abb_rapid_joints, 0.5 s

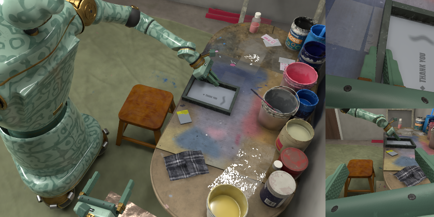R joints 45 44 -19 94 -77 95 -125, 544 -188 213, -8 99 -7, 96 9 25, 110. L joints 33 56 -22 85 -146 32 11, 659 489 20, 75 2 -66, 2 -100 -1, 12. Torso joints 56. Camera 831 -437 1012, -27 55 -79, 90 43 -1
T_ROB_R: MoveAbsJ [44.5,44.4,-18.6,93.6,-76.7,94.6,-125.1], vmax, fine, tool0;
T_ROB_R: g_MoveTo 110.0;
T_ROB_L: MoveAbsJ [33.3,56.5,-22.0,84.6,-146.4,32.4,10.7], vmax, fine, tool0;
T_ROB_L: g_MoveTo 12.2;
Set_torso [56.0];

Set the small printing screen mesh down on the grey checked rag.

T_ROB_L: MoveAbsJ [32.5,60.7,-19.8,90.7,-146.8,37.3,12.4], vmax, fine, tool0;
T_ROB_L: g_MoveTo 0.0;
